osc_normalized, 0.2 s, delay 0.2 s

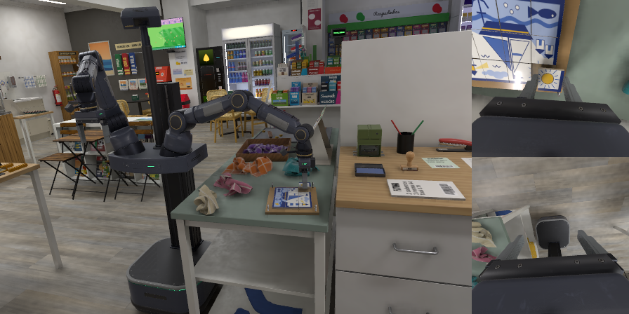R 446 5 306, 0 0 -100, 0 -100 0, 110. L 151 804 42, 0 0 -100, -99 -15 0, 49. Base. Camera 1486 982 576, -90 -33 -28, -32 95 -8

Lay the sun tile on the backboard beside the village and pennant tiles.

[0.000, 0.000, 0.000, 0.000, 0.000, 0.000, -1.00, -0.004, -0.010, -0.023, 0.000, 0.000, 0.000, 0.22, 0.000, 0.000, 0.000]
